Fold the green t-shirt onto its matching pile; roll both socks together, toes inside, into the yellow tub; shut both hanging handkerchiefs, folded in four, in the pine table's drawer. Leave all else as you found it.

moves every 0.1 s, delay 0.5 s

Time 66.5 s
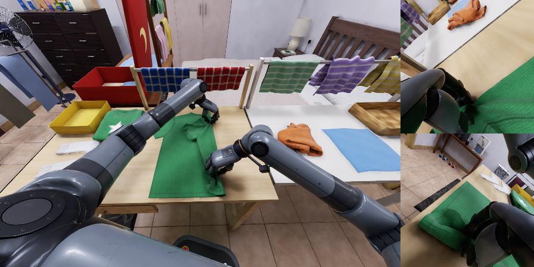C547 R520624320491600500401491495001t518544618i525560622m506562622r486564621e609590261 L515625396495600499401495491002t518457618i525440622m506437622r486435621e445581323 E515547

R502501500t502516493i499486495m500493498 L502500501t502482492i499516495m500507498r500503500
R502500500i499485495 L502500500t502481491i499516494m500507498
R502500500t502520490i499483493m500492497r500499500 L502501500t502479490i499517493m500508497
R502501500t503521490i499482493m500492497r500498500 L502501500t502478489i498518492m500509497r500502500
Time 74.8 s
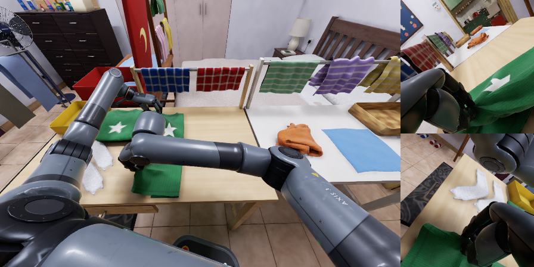C547 R445612318506600499401506515000t517544621i525558625m506558624r487552621e554575297 L445613395529596500405529491000t518457621i525441625m506443625r487449621e409581308 E515547

R493506500500500499500e490491501 L493506500500500498500
R496504500500500498500e493493500 L496505499500500498500
R498501500e496495500 L498502500
Re500499500
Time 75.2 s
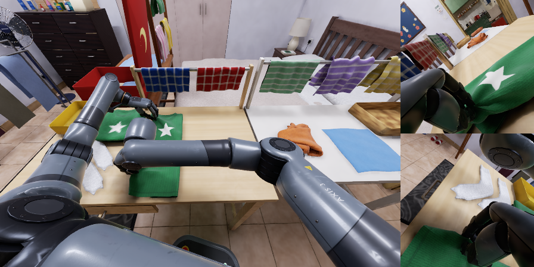C547 R439617318509600498402509515000t517544621i525558625m506558624r487552621e548569298 L439618394532595500406532491000t518457621i525441625m506443625r487449621e410581309 E515547

hold
hold
hold
R499500500t504523488e499495501 L500499500500500501500t503475487i498522490m500510495
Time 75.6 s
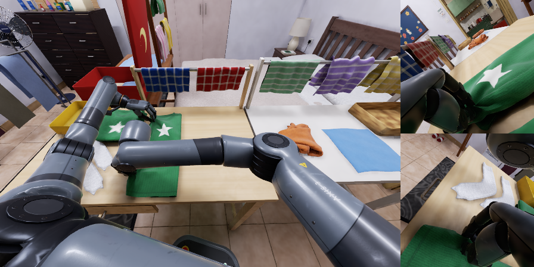C547 R437620318511599498402511515000t517544621i525558625m506558624r487552621e543565299 L436621394536593500407535491000t518457621i525441625m506443625r487449621e411581309 E515547

Rt502514494i499486495m500494497r500503500e498491502 L499499500500500503500t501484493i499516494m500506497r500498500
R498500500t501498500i500497498m500500499r499507500 L498499500500500504500t499501500i500505498m500500499r499493500
R497500500t500490503i500502500m500502500r499508500e497492501 L498500499500500503500t498508502i500501499m500498500r499492500
R496499500t500485503i501506500m500506500r499509500e496489501 L498500499500500503500t498514502i500495499m500493500r499493499
R497499500i500505500m500504500r500504500e496490501 L497499500500500504500t499510502i500497500m500496500
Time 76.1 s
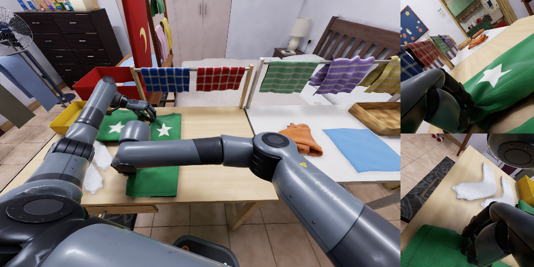C547 R437620318511599498402511515000t517544621i525558625m506558624r487552621e543565299 L436621395535594500407535491000t518457621i525441625m506443625r487449621e411581310 E515547

R497500500t500491500i501506500m500506500r499506500e495490501 L497499500500500504500t500510501i501493500m500494500r499493500
R497500500t500498500i500502500m500502500r500502500e497492500 L497499500500500504500t500503500i500497500m500498500r500495500
R497499500t500496500i500505500m500506500r499506500e497492500 L496499500500500504500t500505500i501494500m500494500r499492500
Rm500504500e497490501 L497498499500500503500
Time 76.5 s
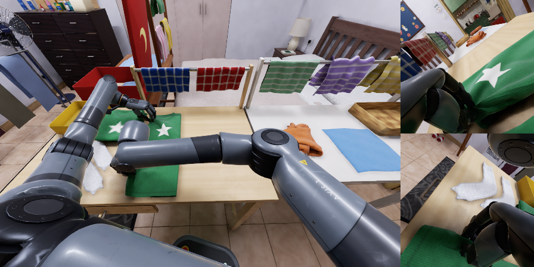C547 R435620318511599498402511515002t517540622i525558624m506559624r486558621e542562299 L435620394531595500405531491002t518460622i524442625m506442624r487443621e410581309 E515547

R500497500 L497496499500500504500e495496499
R500493500e499490501 L497495499500500504500
R500489500e499483501 L497491499500500504500
R501487500500501500500e500478501 L497490499500500505500
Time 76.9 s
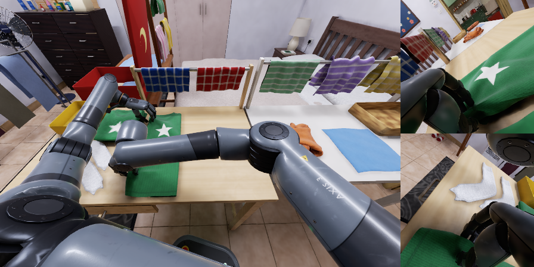C547 R434620318511599498402511515021t517528623i525565624m506565624r486565621e540558300 L434620394525597500404525491020t517472624i525435624m506435625r486436621e409580309 E515547

R501485500e500477501 L497488499500500505500
R501484500e499477500 L497487498500500505500e497498499
R501485500e499480499 L498488498500500504500e495497499
R501486501t500499500i500501500m500501500r500501500e501485499 L498489498500499504500t500501500i500499500m500499500
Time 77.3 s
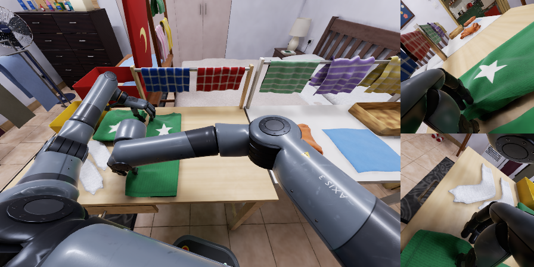C547 R433619318511599498402511515027t517525624i525569624m506569624r485569621e539553300 L432619394520598500402520491027t517475624i525432625m506431625r485430621e408578308 E515547

R505489502500505501500e507486500 L498490496499493503500
R512490504501510502500t500498500i500502500m500502500r500502500 L498492493499487502500t500502500i500498500m500498500r500499500
R521491507501511502500 L498493489499484501500m500499500
R528491510501511502500t500498500i500502500m500502500r500502500 L499492486500483501500t500502500i500498500m500498500r500498500
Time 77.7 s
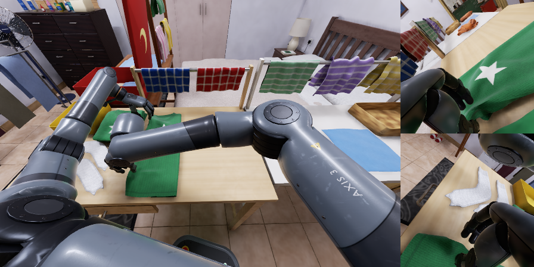C547 R434613318511599498402511515027t517525624i525569624m506569624r485569621e539544300 L430614394512599500401512491028t517475624i525431625m506431625r485430621e406577308 E515547

R534492513501511502500 L499492484500483501500m500499500
R539491515501511501500t500498500i500502500 L499492482499484501500t500502500i500498500m500499500r500498500
R543492516501512501500m500501500r500501500 L499493480499484501500i500499500m500499500
R544493517501512502500t500498500m500502500r500502500 L499494480499484502500t500502500i500499500m500498500r500498500
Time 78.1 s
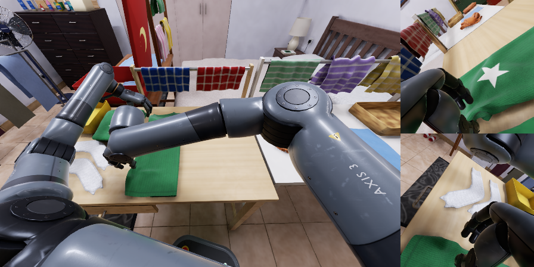C547 R436607319509600498403510523029t517524624i526570624m506570624r485570621e542536300 L429609392507600500402507481030t516476624i526430625m506430625r485430621e401576303 E515547

R543494516500511502500m500501500 L500494480499484501500i500499500
R541494515500511501500t500498500i500501500m500501500e535493492 L500494482499483501500t500502500i500498500
R536495514501511501500m500501500r500501500e528494492 L500496484499483501500m500499500r500499500
R530496511501511501500t500498500i500502500m500502500r500501500e525497492 L500496486499484501500t500502500i500498500m500498500r500498500
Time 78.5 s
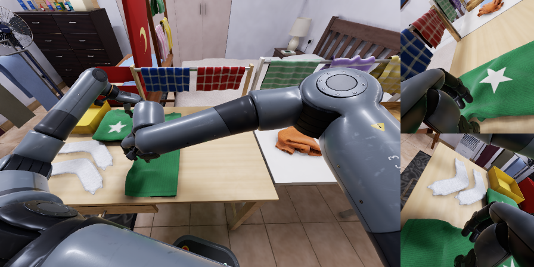C547 R450603324506600498408506539033t517522624i526572624m506572624r485572621e557531301 L428606385505600501410505456033t516478624i526428625m506428625r485428621e392577291 E515547

R522498508501511501500r500501500 L500497490499484501500i500499500
R514498506501511501500 L500498494499485502500m500499500r500499500
R506499503501507501500 L500499497500491501500
hold
